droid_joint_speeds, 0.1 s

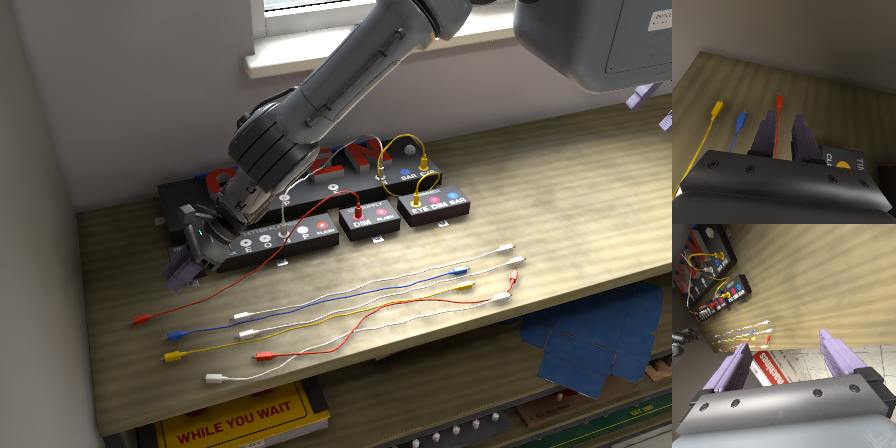R joints -53 50 34 132 -73 -5 -70, 209 -319 240, 13 51 -85, -18 -83 -53, 94. L joints -9 54 -30 75 -4 -70 -48, 277 664 44, -4 76 -65, 100 4 -1, 25. Torso joints 627. Base. Camera -694 686 897, 74 -27 -62, -34 -94 0

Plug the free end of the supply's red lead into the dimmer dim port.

[0.00, 0.00, 0.00, 0.00, 0.00, 0.00, 0.00, 0.00, 0.21, -0.16, 0.08, -0.62, -0.07, 0.34, -0.03, 0.74, 0.000, 0.000, 0.000, 0.00]
